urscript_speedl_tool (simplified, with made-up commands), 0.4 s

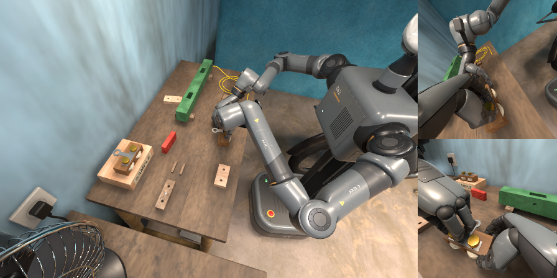R 114 646 605, 10 82 -57, -99 15 3, 43, tips 17 17 123, 26 76 125, 6 76 124, -14 43 56. L 117 616 528, 0 100 -1, -8 0 -100, 18, tips 17 -29 124, 25 -63 125, 6 -63 125, -13 -40 63. Base. Camera 674, 5 78 62, 100 -6 0

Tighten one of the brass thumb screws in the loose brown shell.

right: speedl(in_tool([0.000, 0.000, 0.000, 0.00, 0.00, 0.00]), a=5)
right: rq_move(180)
right: set_thumb([0.000, 0.000, 0.000])
right: set_index([0.000, 0.000, 0.000])
right: set_middle([0.000, 0.000, 0.000])
right: set_ring([0.000, 0.000, 0.000])
left: speedl(in_tool([-0.002, -0.002, 0.001, 0.00, 0.01, -1.86]), a=5)
left: rq_move(185)
left: set_thumb([-0.001, 0.009, 0.001])
left: set_index([0.000, -0.009, 0.000])
left: set_middle([0.000, -0.012, 0.001])
left: set_ring([0.000, 0.000, 0.000])
set_base([0.000, 0.000, 0.000])
